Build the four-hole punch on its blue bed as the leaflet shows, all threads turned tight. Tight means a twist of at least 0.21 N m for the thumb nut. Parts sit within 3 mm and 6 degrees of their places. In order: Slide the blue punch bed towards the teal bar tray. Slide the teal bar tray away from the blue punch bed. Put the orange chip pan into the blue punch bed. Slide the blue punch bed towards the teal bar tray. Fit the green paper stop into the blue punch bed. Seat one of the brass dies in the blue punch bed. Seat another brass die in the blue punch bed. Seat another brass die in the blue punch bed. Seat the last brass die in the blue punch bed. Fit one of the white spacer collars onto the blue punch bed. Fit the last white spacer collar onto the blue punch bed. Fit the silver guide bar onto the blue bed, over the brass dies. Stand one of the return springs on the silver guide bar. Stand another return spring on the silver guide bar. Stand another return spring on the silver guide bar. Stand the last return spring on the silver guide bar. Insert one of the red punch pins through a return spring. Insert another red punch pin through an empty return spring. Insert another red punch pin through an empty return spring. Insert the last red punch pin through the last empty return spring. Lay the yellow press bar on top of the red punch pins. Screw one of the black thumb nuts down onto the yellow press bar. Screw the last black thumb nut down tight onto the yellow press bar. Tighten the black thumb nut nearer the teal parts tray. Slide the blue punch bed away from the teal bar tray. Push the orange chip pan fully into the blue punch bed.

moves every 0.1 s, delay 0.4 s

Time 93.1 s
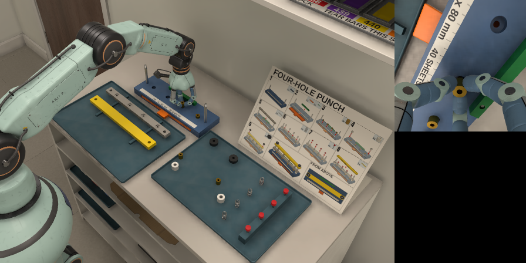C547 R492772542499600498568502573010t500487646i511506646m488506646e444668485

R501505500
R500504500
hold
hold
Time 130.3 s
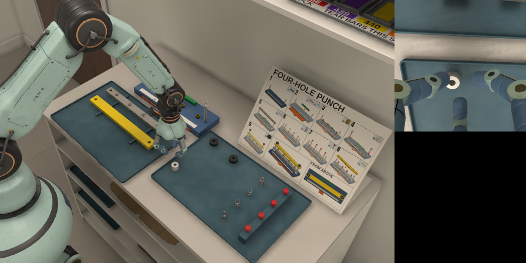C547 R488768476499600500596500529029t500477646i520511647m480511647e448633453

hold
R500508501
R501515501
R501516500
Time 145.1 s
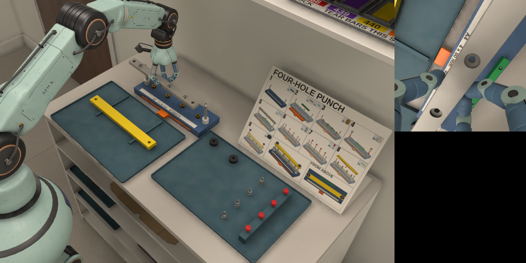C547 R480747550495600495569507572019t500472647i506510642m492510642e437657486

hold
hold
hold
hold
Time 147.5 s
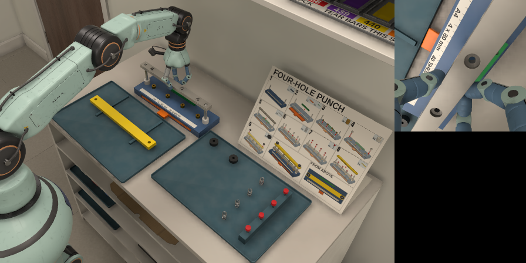C547 R487756551493599491567512573019t500472647i506510642m492510642e441673489

R499507500
R500515500
R500521500
R500523500
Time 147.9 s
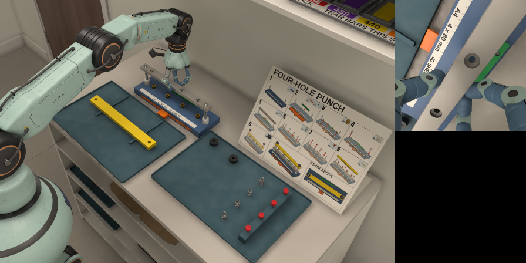C547 R487757551493599491567511573019t500472647i506510642m492510642e441673489

R500519500
R500514500t500519492i493487493
R500505500
hold
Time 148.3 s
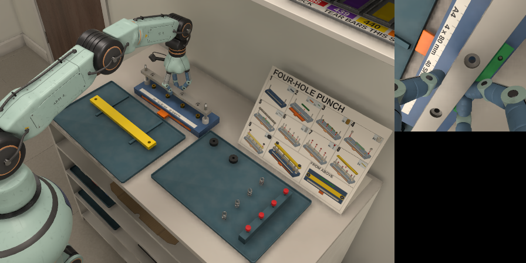C547 R486763551493599490567512573019t500472647i506510642m492510642e441677490

hold
hold
R499500500t500510496i496494497m503495497
Rt500501500i499500500m501500500
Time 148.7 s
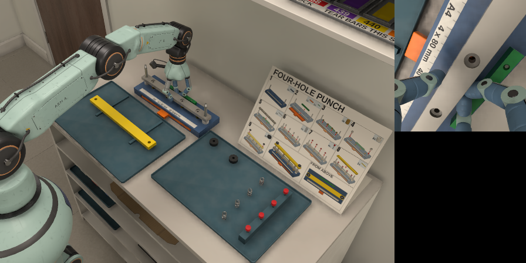C547 R486770551493599491567512573019t500472647i506510642m492510642e442681490

Rt500498500i502501500m498501500
Rt500496500i504502500m497502500
Rt500493500i515505502m488505502
Rt500494499i520507503m483505503
Rt500500499i516504503m486503503
Rt500504499i509501502m492501502
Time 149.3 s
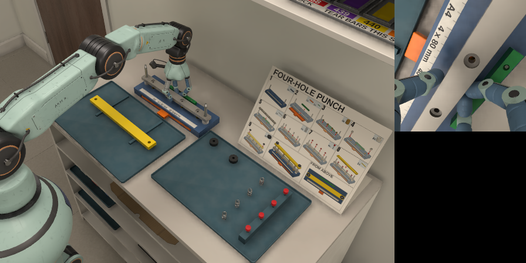C547 R486770551493599491567511573024t500469647i507512642m490512642e442681490

Rt500504500
Rm498500501
hold
hold
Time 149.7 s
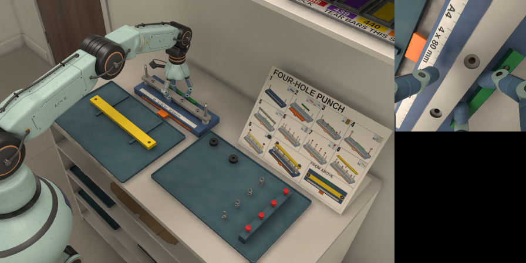C547 R486770551493599491567512573047t500466646i526517646m474516645e442681490

R501490500
R501480497t500505500i496497500m504497500
R502481484t500511500i491494500m510494500
R504488470501499500500t500511500i491494500
R507493459t500502499i498499499m502499499
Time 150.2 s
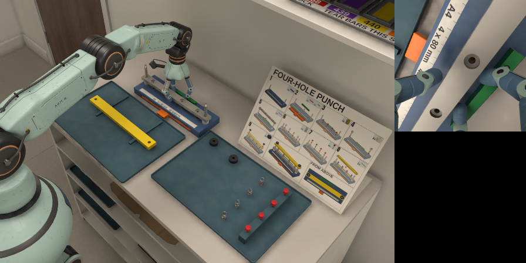C547 R486770551493599491567512573047t500468646i527516646m473516646e442681490

R509496452501500499500t500507497i491495496m509495496
R511498450501501499500t500501500i498499500m502499500
R512498451t500507498i492495497m509495497
R513499452500500500500t500511495i487492493m514492493
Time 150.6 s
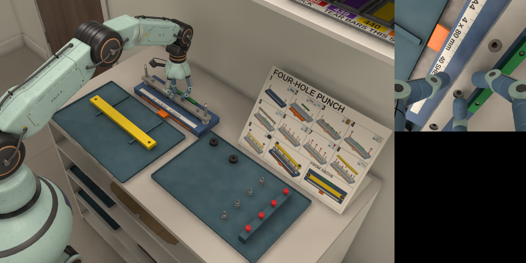C547 R488763542494599492566510574028t500479646i519511646m481511646e442667486

R514499450501500499500t500500502i501500502m499501502
R515499451t500499501i500500501m500500501
R516500451t500493504i508505505m492505505
R516501451500500500500t500497502
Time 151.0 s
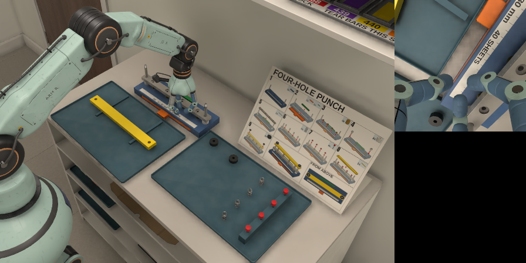C547 R493762520495600493567508574015t500484644i513508644m487507644e445651476

R516501452501500499500i504502502
R517501452
R517501451
R517503452500500499500
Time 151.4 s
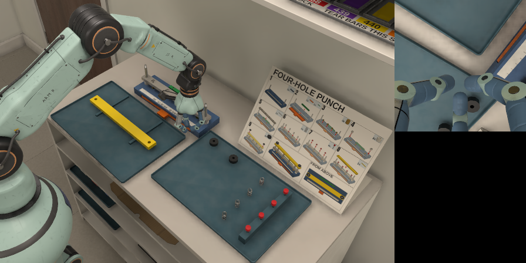C547 R501762496496600495567506574018t500482646i515509646m486508646e450642461

R517503453
R518503453501501499500
R517503453
R517504452
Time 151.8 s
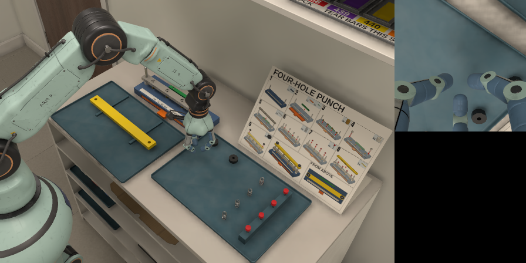C547 R508762477497600497567505574020t500482647i516509646m485509647e453639453

R518504451500500499500
R518503452501500499500
R517502453501500499500
R516503454
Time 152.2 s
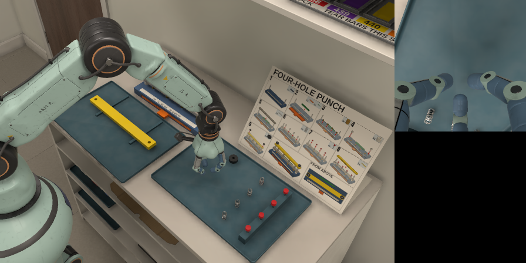C547 R516764456498600498568503573020t500482647i516509646m484509647e458639442

R514505460500500499500
R510510475
R504514490
R501510497
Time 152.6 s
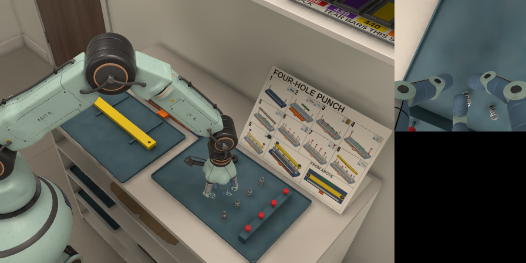C547 R524765433499600500568501573020t500482647i516509646m484509647e464641428

hold
R500500500
hold
R500501501
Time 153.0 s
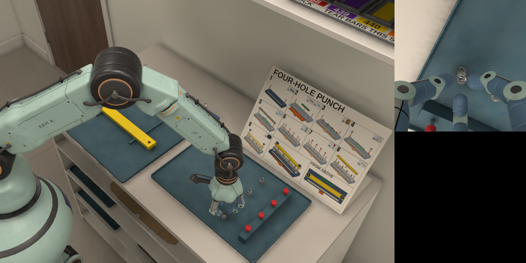C547 R527770426500600500568500573020t500482647i516509646m484509647e466645424

R500507502
R500513502
R501515502
R501512501
R499507500
hold
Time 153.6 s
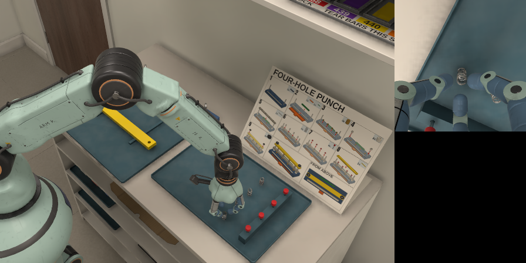C547 R527772426500600500568500573020t500482647i516509646m484509647e468647424

R500500500
Rt500506500i496498501m504497500
hold
Rt500506500i495498500m505497500
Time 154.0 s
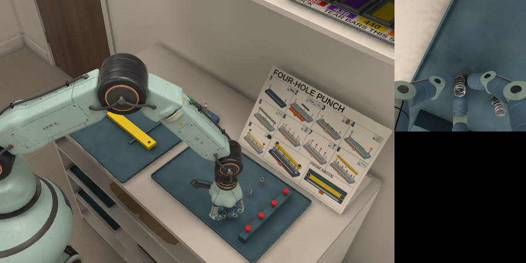C547 R527776426500600500568501573020t500482647i516509646m484509647e469650424

Rt500506500i494497500m505497500
Rt500502499i498499499m502499499
Rt500504497i494496496m506497496
Rt500507495i490494493m510494493
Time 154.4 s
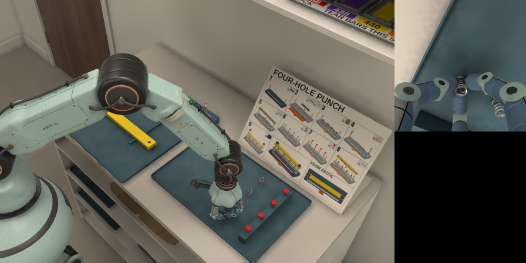C547 R527776426500600500568500573012t500487647i513507647m488507647e469650424

Rt500509495i488493493m512493493
Ri489494494m511494494
hold
hold
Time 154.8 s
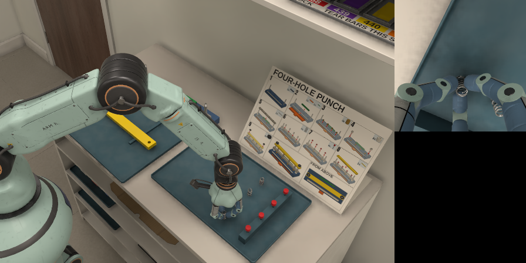C547 R527776426500600500568500573009t500489647i512507647m488506647e469649424

R500489500
R499479503
R493480515500501500500
R488486528
R484491539500501500500
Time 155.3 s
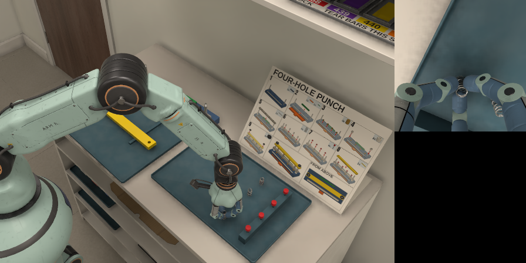C547 R527775426500600500568500573008t500489646i511506646m489506646e468648424

R481494545501502500500
R479494547501502500500
R479494548500502500500
R479494548500502501500
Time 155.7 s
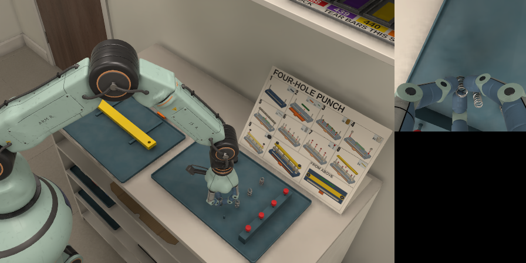C547 R523768437500600500569500572008t500489646i511506646m489506646e463642430

R479494548
R480494547501501500500
R479494547501502500500
R479494546500502500500
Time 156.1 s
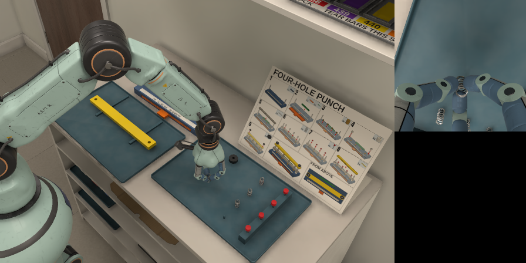C547 R513765458500600500571500570008t500489646i511506646m489506646e457638442

R480493547500502500500
R480493548
R479494548501501501500
R480495547501501500500
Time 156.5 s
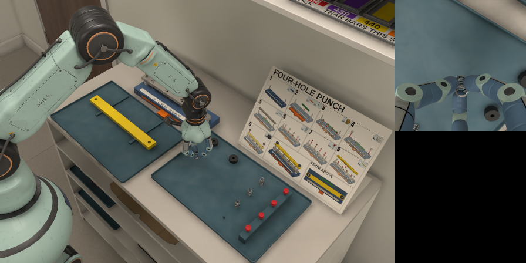C547 R505763476500600500573500568008t500489646i511506646m489506646e453636450

R480496546501502500500
R479496547
R479496548500501500500m512495493
R479496548500502500500
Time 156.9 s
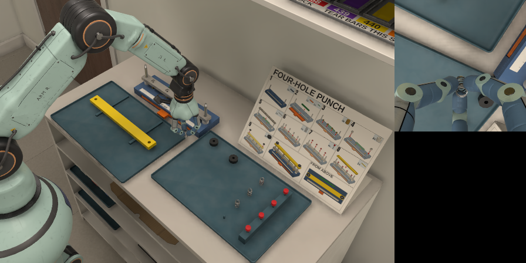C547 R494760500500600500574500567008t500489646i511506646m489506646e445636462

R479496548
R480496546501501500500
R480496547501502500500
R480496547
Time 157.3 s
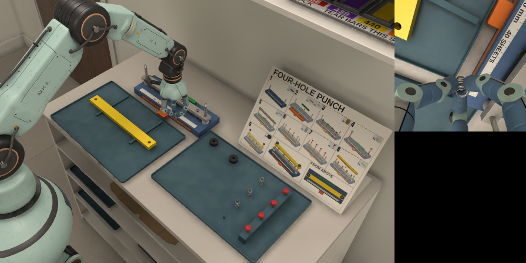C547 R485758521500600500576500565008t500489646i511506646m489506646e439640472

R479496547500502500500
R479495547501502500500
R480495546501502500500
R481496544
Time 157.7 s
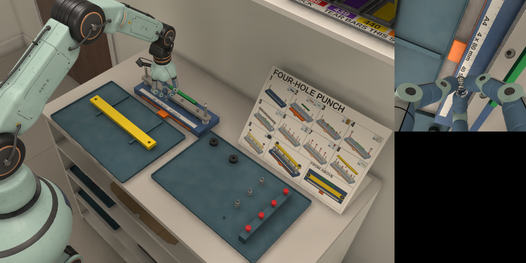C547 R477756540500600500578500563008t500489646i511506646m489506646e435644480

R483500539501501500500
R489507526501501500500
R495512512
R499509504
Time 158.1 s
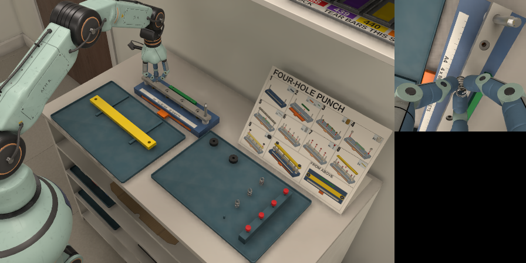C547 R466754563500600500579500561008t500489646i511506646m489506646e428658492

hold
hold
hold
R500508498503500502500
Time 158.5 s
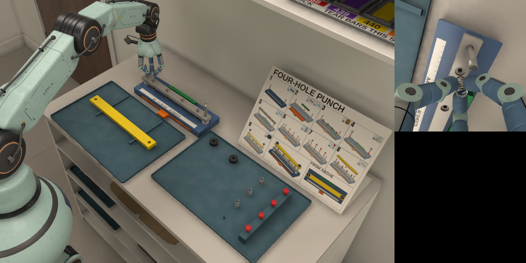C547 R463757570500600500580500560008t500489646i511506646m489506646e427667496

R500515496506500504500
R501512497505500503500
hold
hold
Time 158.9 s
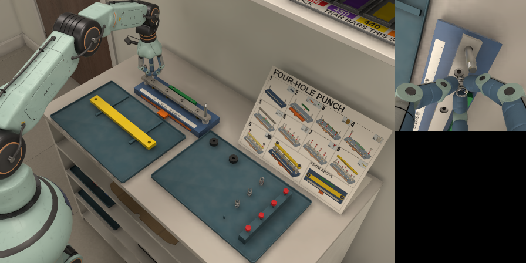C547 R463758570500600501580499560008t500489646i511506646m489506646e427666496

Rm511494494
hold
R500502500
R500505500
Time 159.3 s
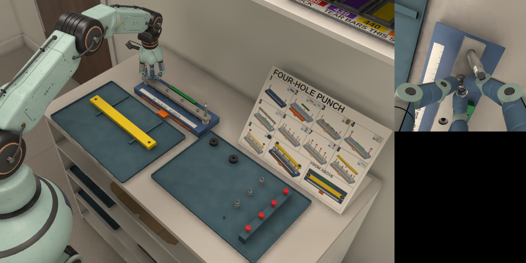C547 R463762569496600506580499560008t500489646i511506646m489506646e429665494

R500506500
hold
hold
R500500500
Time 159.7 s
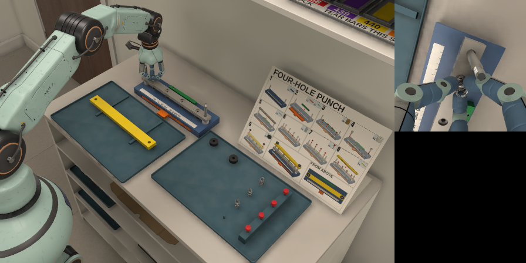C547 R463763569496600506580499560008t500489646i511506646m489506646e429665495

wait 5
Rt500504498i494497497m506497497
Rt500501500i499500500m501500500
Rt500498500i502501500m498501500
Rt500496500i504502500m497502500
Rt500496500m496502500
Rt500496500m497502500
Rt500497500m499501500
hold
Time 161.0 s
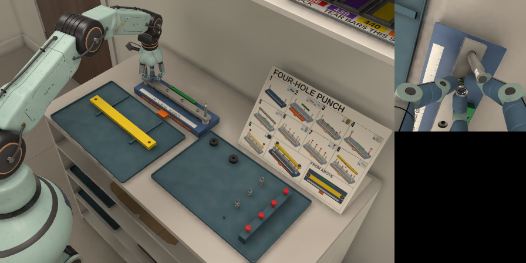C547 R463763569496600506580499560012t500487647i513507647m487507646e429665495

hold
Rt500499500
Rm499500500
hold
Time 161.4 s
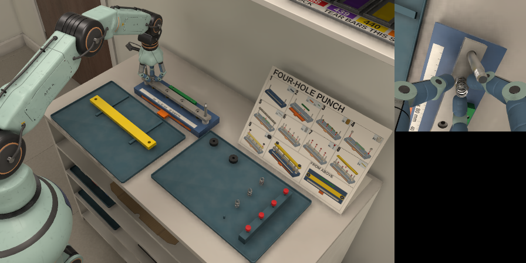C547 R463763569496600506580499560020t500482646i516509647m485509646e429666495

hold
R500490499
R502482495
R510485483
R517493469499499500500
R523499459499498500500
R525502455499498500500
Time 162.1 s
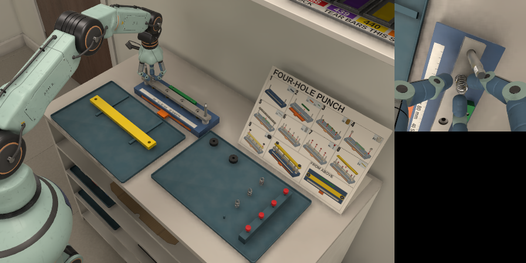C547 R463759568497600506580499560021t500481646i516509647m484509646e429662494

R526502453499498500500
R526502453499498500500
R526502453499498500500
R525502454499498499500
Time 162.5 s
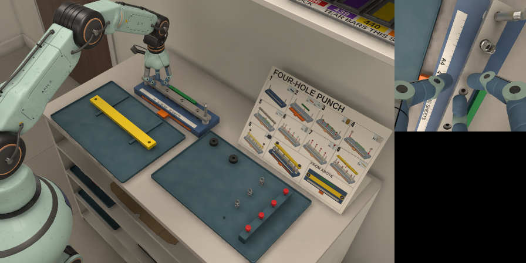C547 R471758555497600506579499561021t500481646i516509647m484509646e432654488

R525501454498498499500
R526501453
R526502453499499500500
R526502453499498500500
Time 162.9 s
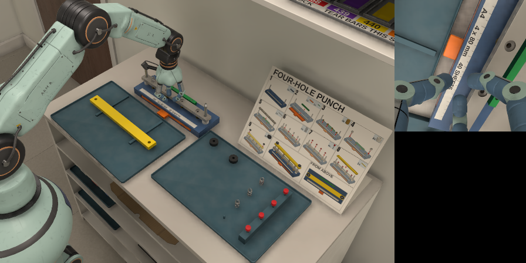C547 R483759534497600505577499564021t500481646i516509647m484509646e439646478

R526502453
R525502454499499499500
R526503453499498499500
R525504454498498500500
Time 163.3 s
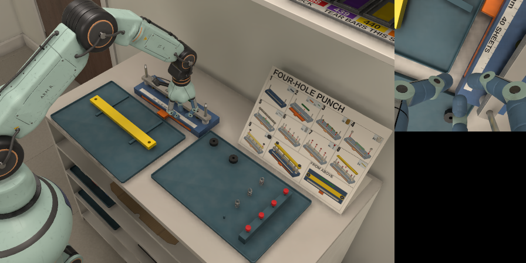C547 R496760510497600504575500566021t500481646i516509647m484509646e446641466

R525505454
R526504453499499499500
R525504454499498499500
R525504453499498499500
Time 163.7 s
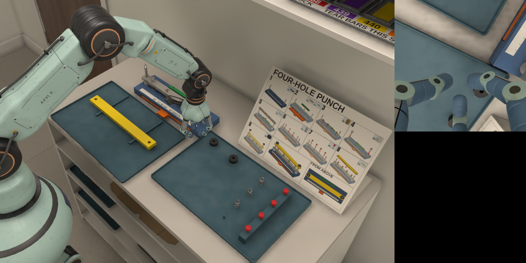C547 R507761490498600503573500568021t500481646i516509647m484509646e453640456

R525504454499498499500
R526504454499498499500
R526504453499498499500
R525503454499498499500
